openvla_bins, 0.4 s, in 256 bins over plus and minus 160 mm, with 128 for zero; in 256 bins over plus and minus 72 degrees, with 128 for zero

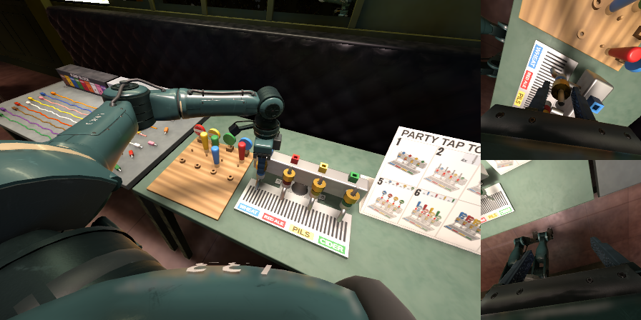R 460 168 118, 0 71 71, 85 37 -37, 110. L 67 12 605, 0 71 71, 20 -69 69, 42. Base. Head 32 45. Camera 586, 0 -71 -71

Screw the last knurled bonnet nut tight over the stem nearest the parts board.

128 128 128 128 128 128 255 128 128 128 128 127 127 54 128 128 128 128 128
